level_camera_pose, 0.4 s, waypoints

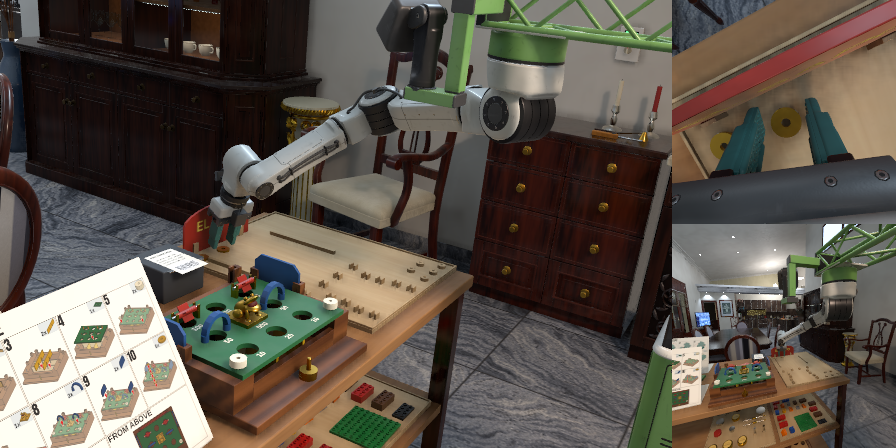R -226 684 1682, -23 94 25, 74 0 68, 42. Base. Camera 720, 3 35 94, 100 -8 0
R443671670477594525574500568042 B500500500

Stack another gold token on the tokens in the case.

R443673670477594525574500568016
